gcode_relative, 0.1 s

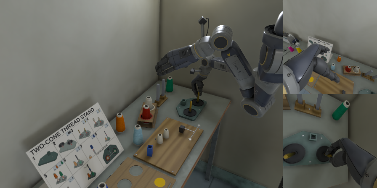R 472 -339 68, -33 18 -93, 82 -43 -38, 0, tips 5 42 121, 24 52 124, 5 56 124, -10 42 56, -22 42 51. L 451 119 453, 44 -41 -80, -73 -69 -4, 96, tips 15 12 123, 21 -106 124, 4 -106 125, -13 -107 122, -28 -104 102. Base. Camera 78 919 865, 47 -71 -53, -84 -54 -2

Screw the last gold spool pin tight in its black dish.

T1 G91 G1 X0.0 Y-0.4 Z0.0 A-0.1 B0.4 C-11.5 S0.0
T2 G91 G1 X0.1 Y0.4 Z-0.1
